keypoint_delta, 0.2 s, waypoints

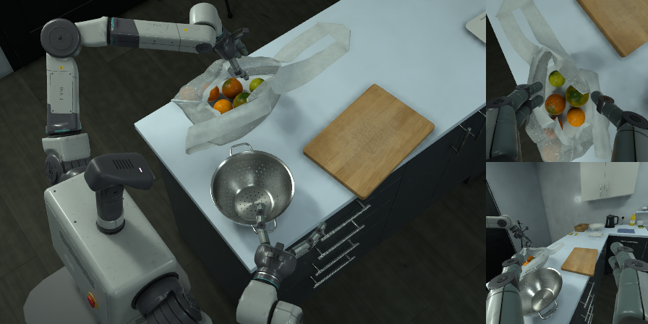R 62 1347 644, 36 7 93, 93 6 -36, 126, tips 0 -75 146, 12 74 147, -12 74 147. L -56 1526 1256, 43 90 6, 13 0 -99, 73, tips 0 45 145, 12 -44 147, -12 -44 147. Camera 1722, -3 86 51, 100 4 0

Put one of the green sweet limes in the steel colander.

R500500501 L505536511502498505500500495t500499501i500501500m500501500
